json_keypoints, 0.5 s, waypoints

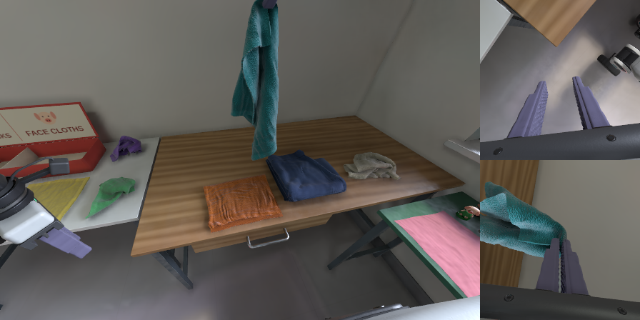R 595 -173 1399, 81 11 -58, 57 7 82, 4. L 372 325 972, 0 0 -100, -65 -76 0, 40. Base. Head -12 42. Camera 152 -17 1369, 73 -15 -67, -21 -98 0
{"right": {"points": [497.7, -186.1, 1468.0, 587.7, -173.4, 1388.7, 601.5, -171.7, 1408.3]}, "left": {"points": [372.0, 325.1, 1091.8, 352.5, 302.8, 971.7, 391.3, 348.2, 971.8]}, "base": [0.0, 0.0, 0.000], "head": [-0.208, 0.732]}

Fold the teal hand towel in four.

{"right": {"points": [497.7, -185.8, 1468.2, 588.5, -173.0, 1390.0, 600.7, -171.4, 1407.4]}, "left": {"points": [371.9, 325.2, 1091.8, 352.5, 302.8, 971.7, 391.2, 348.2, 971.8]}, "base": [0.1, 0.0, 0.000], "head": [-0.206, 0.731]}
